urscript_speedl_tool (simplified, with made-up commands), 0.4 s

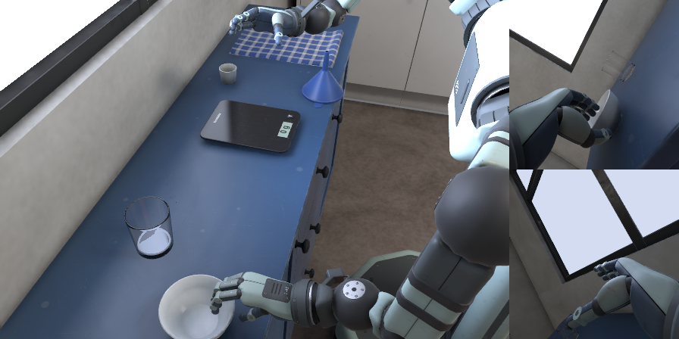R 2 416 877, -30 2 -96, -92 -29 28, 81, tips 13 -10 103, 18 89 104, 3 90 105, -11 90 102. L -40 635 373, -61 79 4, 76 59 -29, 36, tips 13 -15 104, 18 -64 105, 5 -62 105, -10 -63 102. Camera 1482, -1 68 74, 100 1 0

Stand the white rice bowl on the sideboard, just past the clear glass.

right: speedl(in_tool([0.000, 0.000, -0.001, 0.00, 0.00, 0.00]), a=5)
right: rq_move(0)
right: set_thumb([0.000, 0.000, 0.000])
right: set_index([0.000, 0.000, 0.000])
right: set_middle([0.000, 0.000, 0.000])
right: set_ring([0.000, 0.000, 0.000])
left: speedl(in_tool([-0.012, -0.048, -0.143, 0.00, 0.00, 0.00]), a=5)
left: rq_move(97)
left: set_thumb([0.000, 0.004, 0.001])
left: set_index([0.001, -0.005, 0.001])
left: set_middle([0.000, -0.007, 0.000])
left: set_ring([0.000, -0.010, 0.000])
